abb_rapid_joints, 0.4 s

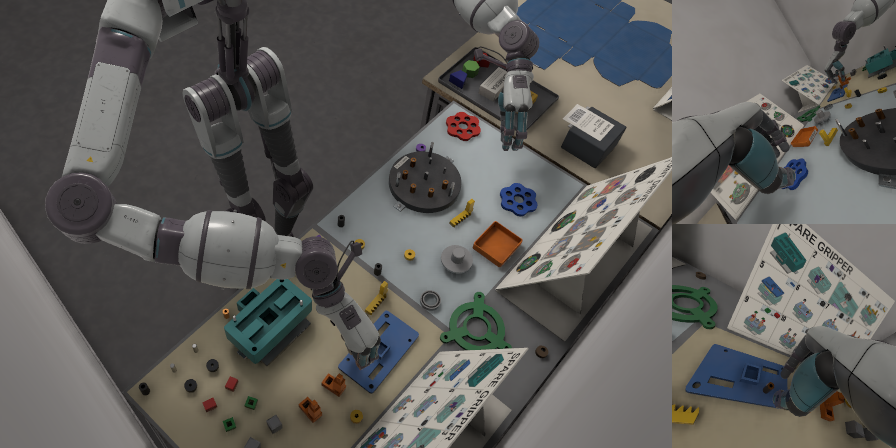R joints 65 51 -77 98 34 -59 65, 734 -263 912, 4 0 -100, 99 -9 4, 13, tips 21 35 154, 23 81 155, 9 55 93. L joints -4 61 -1 107 106 -34 -53, 569 389 969, 35 -32 -88, -66 58 -48, 30, tips 21 -33 153, 30 -83 155, 6 -83 155. Torso joints 569. Base. Camera 1111 -699 2249, -41 38 -83, 65 76 3
T_ROB_R: MoveAbsJ [64.9,51.4,-77.4,98.1,33.6,-58.6,64.6], vmax, fine, tool0;
T_ROB_R: g_MoveTo 12.7;
T_ROB_R: Set_thumb [21.2,34.9,153.5];
T_ROB_R: Set_index [23.2,81.4,155.3];
T_ROB_R: Set_middle [8.8,54.5,92.8];
T_ROB_L: MoveAbsJ [-3.7,61.3,-0.9,107.3,106.0,-33.6,-52.8], vmax, fine, tool0;
T_ROB_L: g_MoveTo 29.8;
T_ROB_L: Set_thumb [21.3,-32.9,153.4];
T_ROB_L: Set_index [29.6,-83.3,154.7];
T_ROB_L: Set_middle [5.8,-82.9,154.7];
Set_torso [568.9];
Set_base [0.0,0.0,0.0];

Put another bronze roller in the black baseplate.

T_ROB_R: MoveAbsJ [65.5,50.5,-78.5,97.7,32.8,-58.7,65.9], vmax, fine, tool0;
T_ROB_R: g_MoveTo 12.6;
T_ROB_R: Set_thumb [21.3,34.6,153.6];
T_ROB_R: Set_index [23.2,81.6,155.3];
T_ROB_R: Set_middle [8.7,54.5,92.5];
T_ROB_L: MoveAbsJ [-3.7,61.4,-0.8,107.4,106.0,-33.5,-52.8], vmax, fine, tool0;
T_ROB_L: g_MoveTo 29.9;
T_ROB_L: Set_thumb [21.3,-32.1,153.3];
T_ROB_L: Set_index [29.6,-83.5,154.7];
T_ROB_L: Set_middle [5.7,-82.8,154.6];
Set_base [0.1,0.1,0.0];
